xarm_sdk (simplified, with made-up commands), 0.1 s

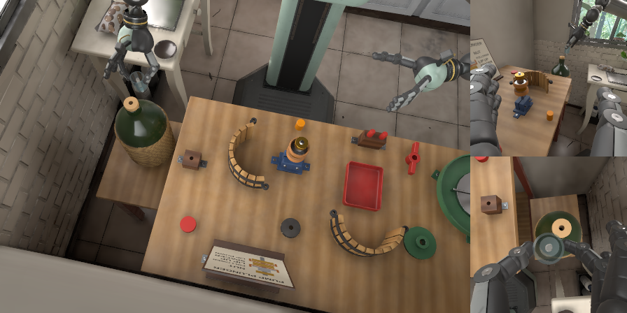R 443 -481 197, 52 -2 -85, -5 -100 0, 33, tips 0 -27 144, 23 79 145, 0 24 146, -23 79 145. L 364 185 281, 33 -94 -7, -94 -33 -3, 126, tips 0 76 145, 23 -74 147, 0 -74 147, -23 -74 147. Camera 950 -135 1089, -34 -3 -94, -19 98 3
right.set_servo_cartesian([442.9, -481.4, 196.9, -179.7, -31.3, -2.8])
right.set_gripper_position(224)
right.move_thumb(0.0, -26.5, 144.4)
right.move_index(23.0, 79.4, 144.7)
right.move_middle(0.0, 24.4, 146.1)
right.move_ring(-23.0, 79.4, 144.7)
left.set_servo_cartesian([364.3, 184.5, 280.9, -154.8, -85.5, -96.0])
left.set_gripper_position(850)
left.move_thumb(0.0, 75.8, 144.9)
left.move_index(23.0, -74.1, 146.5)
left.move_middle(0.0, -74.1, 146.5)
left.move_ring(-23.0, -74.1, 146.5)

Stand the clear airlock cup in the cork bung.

right.set_servo_cartesian([448.3, -486.5, 197.0, -180.3, -31.3, -2.5])
right.set_gripper_position(123)
right.move_thumb(0.0, -8.0, 137.6)
right.move_index(23.0, 79.3, 144.8)
right.move_middle(0.0, -3.6, 134.8)
right.move_ring(-23.0, 79.3, 144.8)
left.set_servo_cartesian([364.0, 184.4, 280.9, -153.8, -85.5, -96.9])
